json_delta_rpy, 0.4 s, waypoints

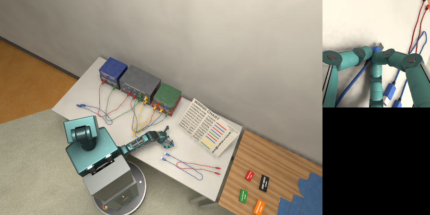R -53 -514 824, -68 -47 -56, -72 55 42, 6, tips 0 -16 152, 2 1 146, -14 8 152. Base. Camera -364 -35 2449, 34 -33 -88, -58 -81 8

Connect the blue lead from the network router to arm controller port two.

{"arm": {"position": {"x": 3.8, "y": 2.6, "z": 23.4}, "rotation": {"roll": 0.0, "pitch": -0.1, "yaw": -0.8}, "grip": 0.00, "thumb": {"thumb_x": 0.0, "thumb_y": 5.4, "thumb_z": -2.5}, "index": {"index_x": 3.5, "index_y": 2.3, "index_z": 2.6}, "middle": {"middle_x": 7.3, "middle_y": -4.4, "middle_z": -3.3}}}
